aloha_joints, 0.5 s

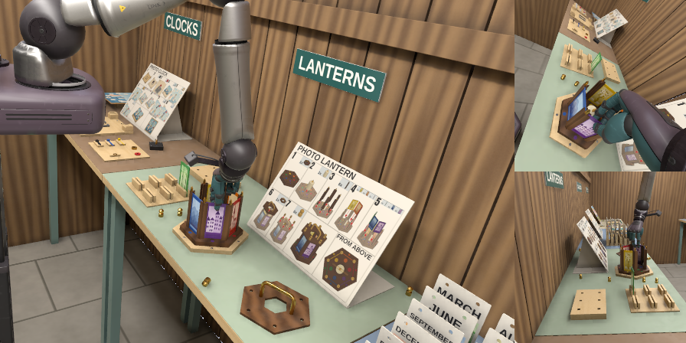R joints 26 66 -1 101 -109 -45 17, 444 -52 131, 3 7 -100, 34 94 8, 0, tips 15 39 124, 24 52 125, 4 51 125, -10 40 62, -19 35 59. Torso joints 976. Base. Camera -32 -948 646, 51 78 -37, 86 -48 16
[0.457, 1.160, -0.015, 1.771, -1.898, -0.785, 0.294, 0.00, 0.015, 0.039, 0.124, 0.024, 0.052, 0.125, 0.004, 0.051, 0.125, -0.010, 0.040, 0.062, -0.019, 0.035, 0.059, 0.976, 0.000, 0.000, 0.000]

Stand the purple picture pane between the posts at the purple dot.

[0.458, 1.168, -0.013, 1.766, -1.893, -0.781, 0.287, 0.02, 0.015, 0.036, 0.124, 0.024, 0.055, 0.125, 0.003, 0.054, 0.125, -0.010, 0.040, 0.061, -0.020, 0.036, 0.058, 0.976, 0.000, 0.000, 0.000]
